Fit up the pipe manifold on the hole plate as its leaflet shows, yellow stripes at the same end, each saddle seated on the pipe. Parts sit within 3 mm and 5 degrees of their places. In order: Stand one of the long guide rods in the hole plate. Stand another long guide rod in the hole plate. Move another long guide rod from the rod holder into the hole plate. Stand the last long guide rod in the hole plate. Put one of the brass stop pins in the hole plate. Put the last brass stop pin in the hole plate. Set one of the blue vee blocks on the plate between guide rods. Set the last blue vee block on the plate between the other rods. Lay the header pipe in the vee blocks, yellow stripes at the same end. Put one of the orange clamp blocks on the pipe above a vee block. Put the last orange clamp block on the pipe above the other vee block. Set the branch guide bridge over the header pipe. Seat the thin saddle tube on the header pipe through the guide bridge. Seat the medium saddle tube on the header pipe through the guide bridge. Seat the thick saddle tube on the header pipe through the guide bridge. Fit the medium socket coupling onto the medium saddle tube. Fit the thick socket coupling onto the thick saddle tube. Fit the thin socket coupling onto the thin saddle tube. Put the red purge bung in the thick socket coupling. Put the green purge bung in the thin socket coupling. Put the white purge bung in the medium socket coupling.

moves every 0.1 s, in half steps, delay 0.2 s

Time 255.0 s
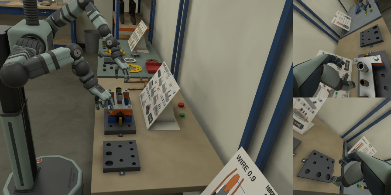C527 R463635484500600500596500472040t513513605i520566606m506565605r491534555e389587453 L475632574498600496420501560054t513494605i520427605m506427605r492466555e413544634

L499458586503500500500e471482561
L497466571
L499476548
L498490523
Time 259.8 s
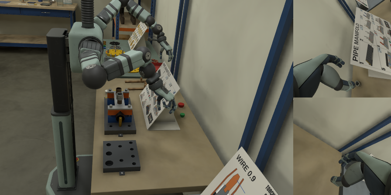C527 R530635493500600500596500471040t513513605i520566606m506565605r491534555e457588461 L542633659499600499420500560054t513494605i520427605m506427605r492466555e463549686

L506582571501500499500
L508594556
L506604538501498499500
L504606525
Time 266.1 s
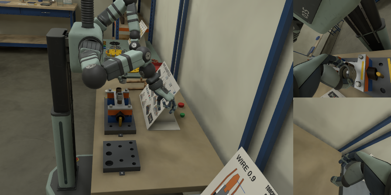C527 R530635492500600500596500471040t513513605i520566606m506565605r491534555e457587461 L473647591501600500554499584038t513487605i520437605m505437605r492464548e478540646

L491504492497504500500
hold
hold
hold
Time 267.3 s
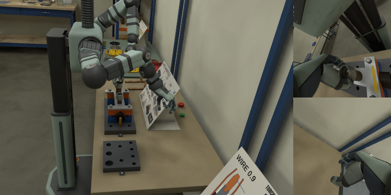C527 R530635492500600500596500471040t513513605i520566606m506565605r491534555e457587461 L471650585505600499560497580038t513487605i520437605m505437605r492464548e480542640

L499516501
L497516503
L497514503
L496508502
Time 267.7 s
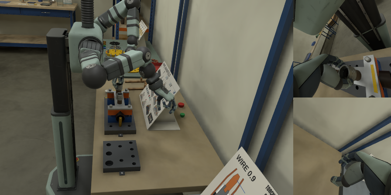C527 R530635492500600500596500471040t513513605i520566606m506565605r491534555e457587461 L471653585506600499560497580038t513487605i520437605m505437605r492464548e482545639

hold
hold
L499502501t500494500i500503500m500503499
Lt500499500i500499500m500500501
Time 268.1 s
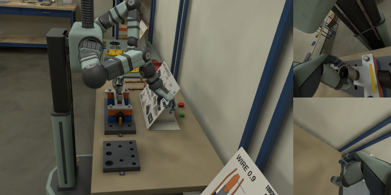C527 R530635492500600500596500471040t513513605i520566606m506565605r491534555e457587461 L470655585506600499560497580038t513487605i520437605m505437605r492464548e483546638

Lt500501500m500499500
Li500499500m500499500
Lt500501500i500499500m500499500
Lt500501500i500499500m500498500
Lt500505500i500495500m500495500
L496498502i500494500m500494500r500501504
Lt500502500
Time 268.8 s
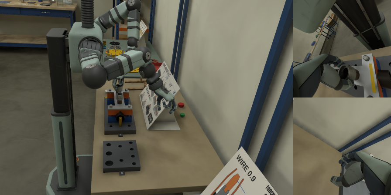C527 R530635492500600500596500471040t513513605i520566606m506565605r491534555e457587461 L471655585506600499560497580043t513490605i520435605m506434606r492464548e483546638

Lr500501505
L499484501r500501504
L499460501
L506436508500494500500t500496500i500504500m500504500r500500502
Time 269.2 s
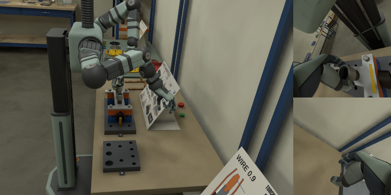C527 R530635492500600500596500471040t513513605i520566606m506565605r491534555e457587461 L470655585506600499560497580051t513493605i520430605m506429606r492466553e482545638

L521422522500486500500t500497500i500501500m500502499
L538426538500478500500t500493500i500504500m500504499r500500499
R497498503 L554444550500468500500t500498500i500502500m500502500r500500501
L566464558499462501500t500498500m500502500
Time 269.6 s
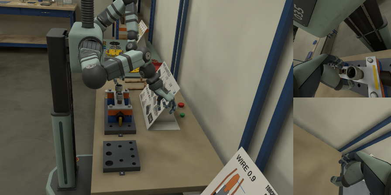C527 R530635492500600500596500471040t513513605i520566606m506565605r491534555e457587461 L474641587506600500554497584046t513490605i520431605m506432605r492466555e472535648

L570476559499462501500t500501500m499500500r500500501
L570480559501462501500m500499500
L567482557501462501500
L567482557500460500500
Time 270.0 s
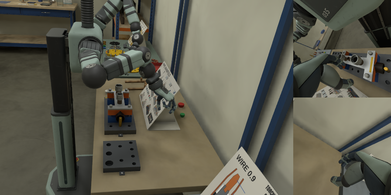C527 R530635493500600500596500471040t513513605i520566606m506565605r491534555e457588461 L489634600505600501527498596042t513488605i520433605m505433605r492466556e466534661

L566482558500460500500
L569482561500460500500
L569482561500462500500
L568484559500460500500
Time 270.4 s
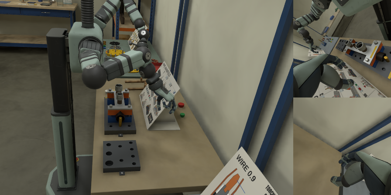C527 R530635492500600500596500471040t513513605i520566606m506565605r491534555e457588461 L502631611503600502502498600043t513488605i520433605m505433605r492466556e462535669

L568482559500460500500e494514527
L568482559500460500500
L566482558499462501500
L566482558499462499500
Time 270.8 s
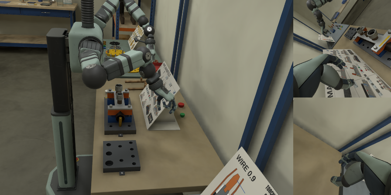C527 R530635492500600500596500471040t513513605i520566606m506565605r491534555e457588461 L518627625502600502471498596043t513488605i520433605m505433605r492466556e461537674

L569484558499462499500
L568484559500460500500
L568482559500460500500
L567480557499462499500
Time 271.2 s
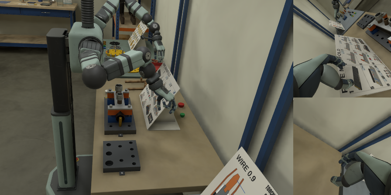C527 R530635492500600500596500471040t513513605i520566606m506565605r491534555e457588461 L531624635501600502448499586043t513488605i520433605m505433605r492466556e462539676

L568482559499462499500
L568488559499460499500
L568494559500460500500
L565518554500462500500
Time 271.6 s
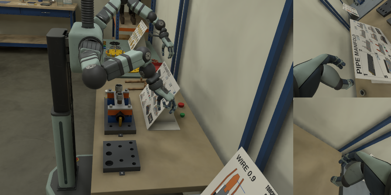C527 R530635492500600500596500471040t513513605i520566606m506565605r491534555e457588461 L546620648501600501427500568043t513488605i520433605m505433605r492466556e465542676

L554552547499468499500
L543584539499474499500
L531600528499482499500
L522608520500488500500
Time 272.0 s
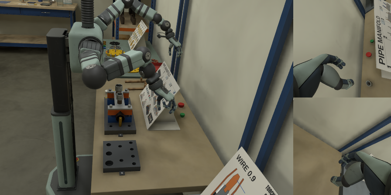C527 R530635492500600500596500471040t513513605i520566606m506565605r491534555e457588461 L560630659500600500411500545043t513488605i520433605m505433605r492466556e474550676

L513610515501492499500
L507610510500494497500
L505610507500494497500
L503612506
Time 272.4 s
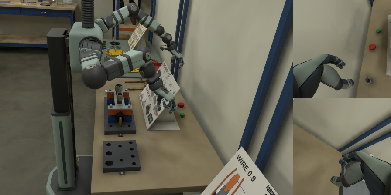C527 R530635493500600500596500471040t513513605i520566606m506565605r491534555e457588461 L564653662500600500408500539043t513488605i520433605m505433605r492466556e482565676

L502612504500498500500
L500604503
L500582503
L499554501
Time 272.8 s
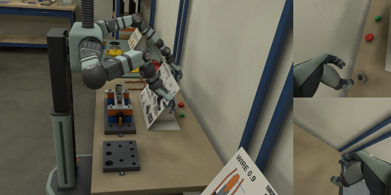C527 R530635493500600500596500471040t513513605i520566606m506565605r491534555e457588461 L565676663499600500407499537043t513488605i520433605m505433605r492466556e488582674

L497524500
L497504500
hold
hold
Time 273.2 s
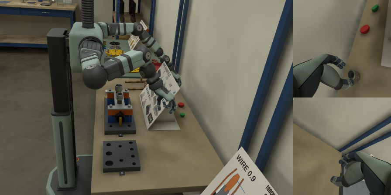C527 R530635493500600500596500471040t513513605i520566606m506565605r491534555e457588461 L565684663500600500407500537043t513488605i520433605m505433605r492466556e489589673

L497512503499500499500
L496528504
L493536505
L496532502t500498500i500502500m500502500
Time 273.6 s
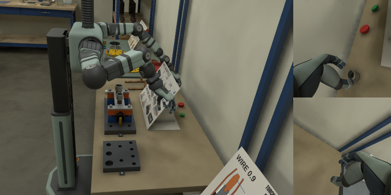C527 R530635492500600500596500471040t513513605i520566606m506565605r491534555e457588461 L565685664500600500407500537043t513488605i520433605m505433605r492466556e489591673

L497522500t500495500i500505500m500505500
L497512500i500505500
Lt500495500i500505500m500505500
Lt500496500i500505500m500505500
